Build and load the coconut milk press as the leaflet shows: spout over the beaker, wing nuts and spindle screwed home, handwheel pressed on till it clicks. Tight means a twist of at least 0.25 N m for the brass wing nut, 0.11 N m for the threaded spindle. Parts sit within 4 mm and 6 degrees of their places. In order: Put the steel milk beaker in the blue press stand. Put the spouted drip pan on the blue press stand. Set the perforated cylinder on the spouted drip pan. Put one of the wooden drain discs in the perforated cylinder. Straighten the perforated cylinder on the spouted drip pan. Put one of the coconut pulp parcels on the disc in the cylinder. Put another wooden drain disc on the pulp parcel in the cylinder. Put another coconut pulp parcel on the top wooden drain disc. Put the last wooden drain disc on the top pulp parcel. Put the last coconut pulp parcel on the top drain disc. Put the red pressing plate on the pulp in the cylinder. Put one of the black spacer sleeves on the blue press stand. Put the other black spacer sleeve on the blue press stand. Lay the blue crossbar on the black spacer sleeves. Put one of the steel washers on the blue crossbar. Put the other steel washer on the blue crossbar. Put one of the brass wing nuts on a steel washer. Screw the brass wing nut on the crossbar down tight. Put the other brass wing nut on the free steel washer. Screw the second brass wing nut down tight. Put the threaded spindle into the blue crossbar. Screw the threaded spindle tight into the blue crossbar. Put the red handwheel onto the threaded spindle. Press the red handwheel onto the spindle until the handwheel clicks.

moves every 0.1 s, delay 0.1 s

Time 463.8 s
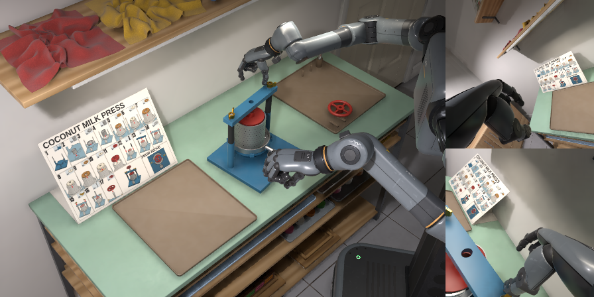C545 R525793637500600500408500540040t521507624i527584625m506544575r487540567e628762666 L532750479468594507592533481024t517482624i526426625m506456575r487460566e641750430

R518501512t497505500e517495512
R521501504t496502500
R520501497t495499499 L501499501
R516501489t496496499
R510501482t497493499
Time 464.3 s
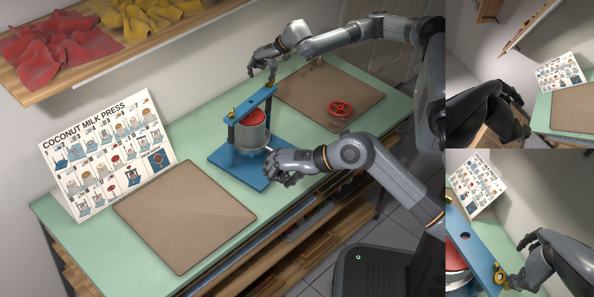C545 R534793639500600500408500540031t516517623i527584625m506544575r487540567e637761671 L532750479468594507592533480024t517482624i526426625m506456575r487460566e641751430

R502501478t499492500 L500500499
R495500479t500492500
R488500484t502493501
R483500489t503496501
R480499496t505499501
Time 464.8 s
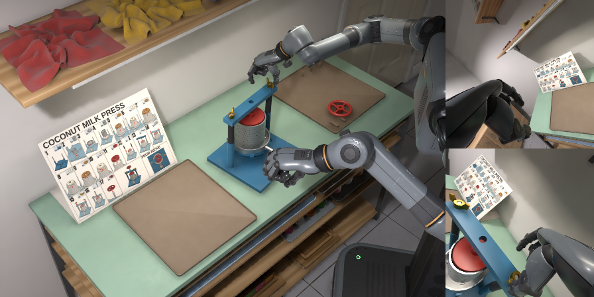C545 R532794631500600500408500540041t513506623i527584625m506544575r487540567e633763668 L532750479467594507592533480024t517482624i526426625m506456575r487460566e641750430

R480499503
R484500510t505505500
R489500517t503507500
R497500520t502508500
R504500521t500508500
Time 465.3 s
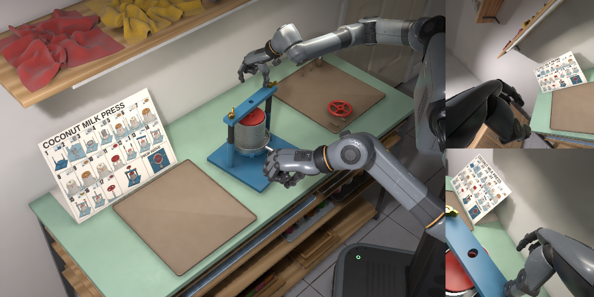C545 R524793636500600500408500540042t520505623i527584625m506544575r487540567e628762666 L532750479467594507592533481024t517482624i526426625m506456575r487460566e641751430

R512500518t498508500
R517501513t496506500
R520501506t495503500e516496510
R520501498t495499500 L501500501
R517501490t496497500
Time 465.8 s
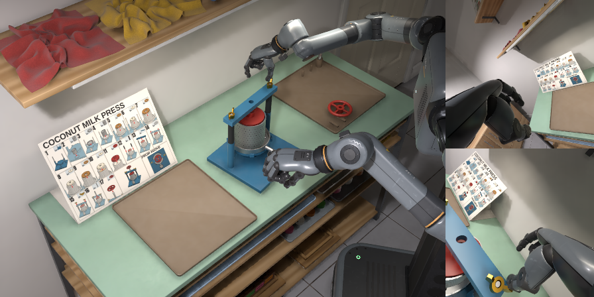C545 R531793641500600500408500540031t518516623i527584625m506544575r487540567e634761670 L532750479468594507592533480024t517482624i526426625m506456575r487460566e641750430

R512501484t498495500
R503501480t499493500 L500500498
R495500480t500493500 L500500498
R489499483t502493500
R486499487
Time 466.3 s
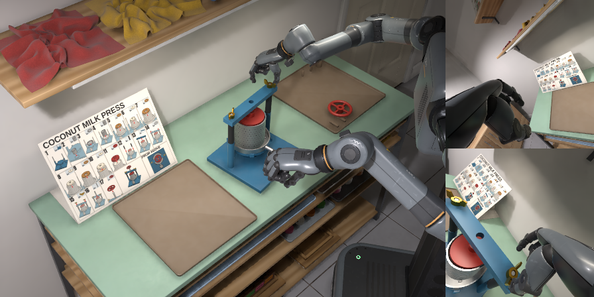C545 R533794632500600500408500540039t513508623i527584625m506544575r487540567e633763668 L532750479467594507592533480024t517482624i526426625m506456575r487460566e641751430

R489499492t505498501
Rt505501501
Rt505503501
Rt504505501
Rt504506500
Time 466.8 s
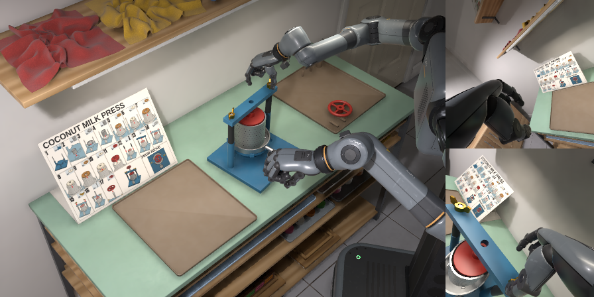C545 R531794630500600500408500540043t516504624i527584625m506544575r487540567e630764667 L532750479467594507592533480024t517482624i526426625m506456575r487460566e641751430

R497500499
R494500499t503506500
R491499500t503506500
R491499502t502507500
R493499502
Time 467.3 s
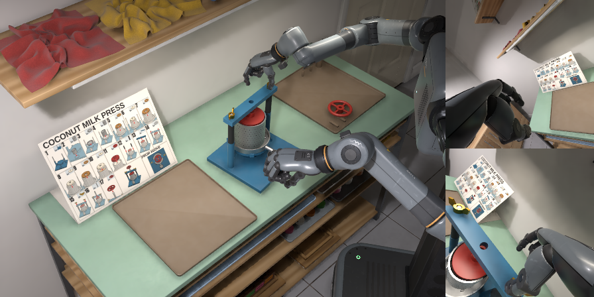C545 R529794630500600500408500540041t518506623i527584625m506544575r487540567e629764666 L532750479467594507592533480024t517482624i526426625m506456575r487460566e641751430

Rt501508500
Rt501509500
Rt501510500
Rt501511500
R496500502
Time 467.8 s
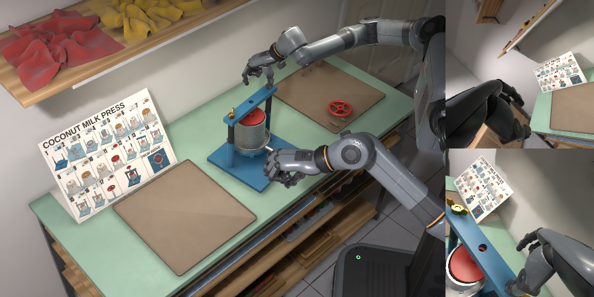C545 R528794630500600500408500540041t517506623i527584625m506544575r487540567e628763666 L532750479467594507592533480024t517482624i526426625m506456575r487460566e641751430

R494499503t501511500
hold
hold
R501499500t501512500
R505497499
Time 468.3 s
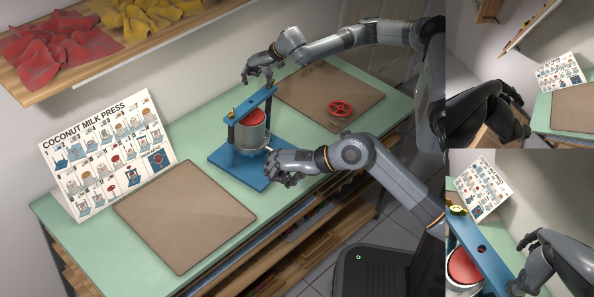C545 R528794630500600500408500540039t517508623i527584625m506544575r487540567e628764666 L532750479467594507592533480024t517482624i526426625m506456575r487460566e641751430

R506493498
R504487499
R502482500t499504499
R501480500t499501499
R500487500t499494500
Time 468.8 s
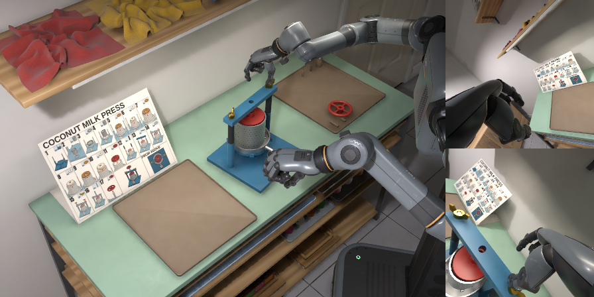C545 R530788630500600500408500540030t518517623i527584625m506544575r487540567e629762666 L532750479467594507592533480024t517482624i526426625m506456575r487460566e641751430

R500495500t499492501
Rt499493501
Rt500496500
Rt500498500
Rt500497500i500504501m500500504
Rt500491500i501511501m500505522
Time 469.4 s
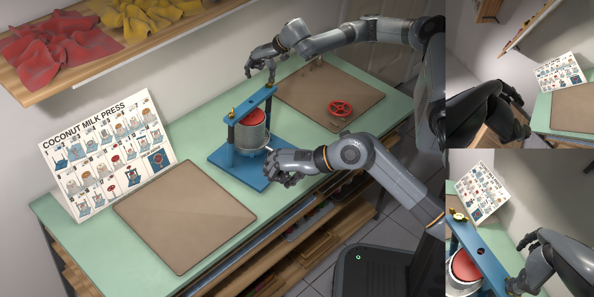C545 R530786630500600500408500540039t517508624i527585625m506543575r487540567e628761667 L532750479467594507592533480024t517482624i526426625m506456575r487460566e641751430

Rt500484500i501514501m500528543
Rt500481498i502517498m500553544
Ri501512498m500556527
Rm500535507
Rm500518499
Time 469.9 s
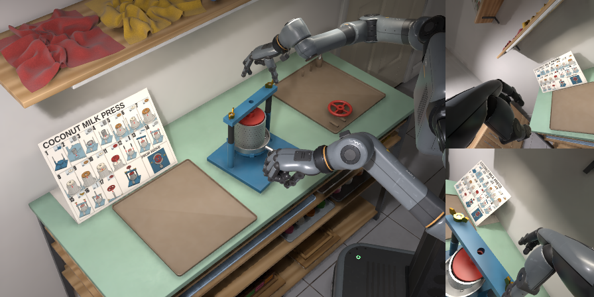C545 R530786630500600500408500540096t517488622i529605624m506600625r487540567e628761667 L532750479467594507592533480024t517482624i526426625m506456575r487460566e641751430

hold
Rm500505500
R502500501t500508502i500498501m500496501
R511500511498503501500t500514502i499493501m500489501e515497510
R523500523496505503500t500517501i499489500m500488500
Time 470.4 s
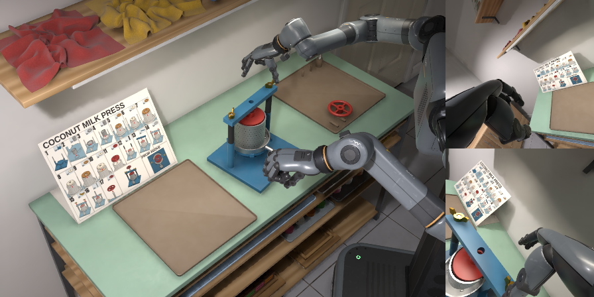C545 R532786631499600499409500541091t517494623i529601625m506602625r487540567e630761668 L532750479468594507592533480024t517482624i526426625m506456575r487460566e641751430

R533500533495507505500t500513501i499489500m500489500
R540500538494509506500t500511500i499490500m500489500
R542500540493509507500t500512500i499489500m500488500
R541500539493509506500t500513500i499489500m500488500
R540500538493509506500t500511500i499490500m500488500
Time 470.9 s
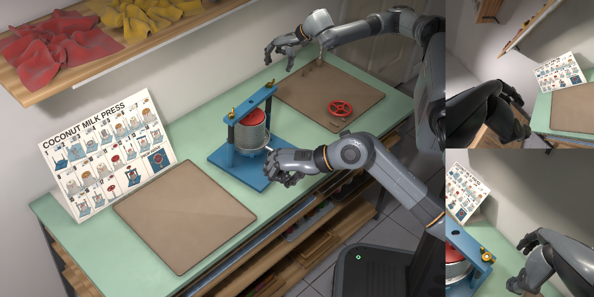C545 R549786648488599489416496553056t517512624i527585625m506585625r487540567e654759677 L532750479467594507592533480024t517482624i526426625m506456575r487460566e641751430

R540501538494508506500t500509500i499489500m500488500
R541501538494508506500t500500499i500498499m500498499
R541502539493509506500t501513497i499492499m500493498r500500498
R540504540493510506500t500501500i500495500m500496500r500500501
R539507542494510506500t501507499i500495500m500495500r500500499
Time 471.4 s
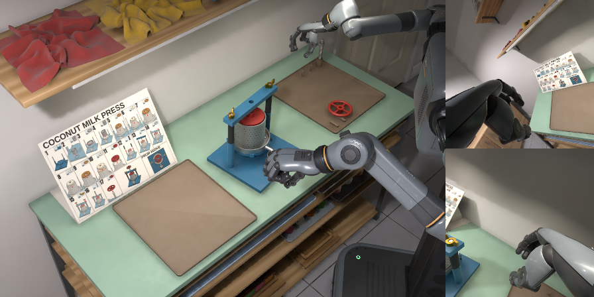C545 R572786670472594479427493568028t517527622i526572624m506571624r487540566e693759672 L532750479467594507592533480024t517482624i526426625m506456575r487460566e641751430

R537511544494510506500t502519494i499489497m500489497r500500498
R534515545494509506500t500501500i500498500m500499500r500500501
R530520545494509507500t499493502i500502501m500502501r500500501
R526523544494509507500
R524526543495509507500
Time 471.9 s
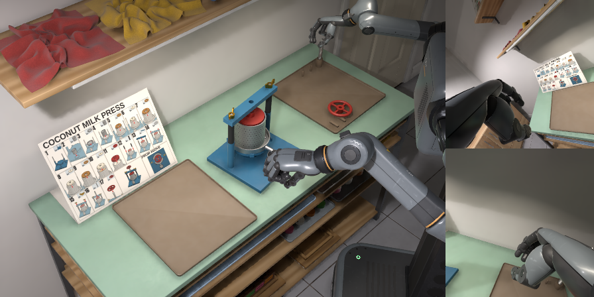C545 R589793694456586475441493580027t517526623i526569625m506569624r487540567e710767657 L532750479467594507592533480024t517482624i526426625m506456575r487460566e641751430

R523527543495509508500
R523528544495510508500
R522527543495510507500e502505494
R522526543495509507500e500503498
R523526544495509507500e498503500
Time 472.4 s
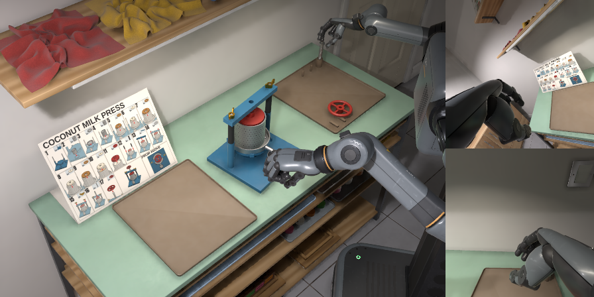C545 R601808717441577476456494590030t517524624i526570625m506570624r487540567e712771652 L532750479467594507592533480024t517482624i526426625m506456575r487460566e641751430

R523526543496509508500e495504502
R523527543496509508500
R523527543495509507500
R522526543495509507500
R520526541495509507500
